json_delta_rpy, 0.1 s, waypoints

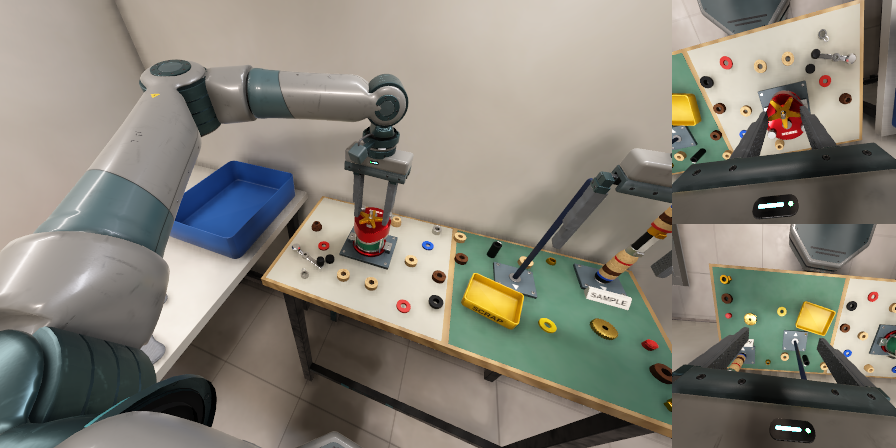R 585 -247 993, 0 0 -100, 0 100 0, 128. L 590 167 918, 0 0 -100, 1 100 0, 59. Base. Camera 131 37 1319, 66 33 -68, 44 -90 0

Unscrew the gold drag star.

{"right": {"position": {"x": -0.1, "y": 0.0, "z": -0.1}, "rotation": {"roll": -0.2, "pitch": 0.0, "yaw": 0.0}}, "left": {"position": {"x": -2.7, "y": 5.3, "z": 1.2}, "rotation": {"roll": 0.0, "pitch": 0.0, "yaw": 61.4}, "grip": 0.39}, "base": {"forward": -0.2, "left": -0.7, "turn_left": 0.0}}
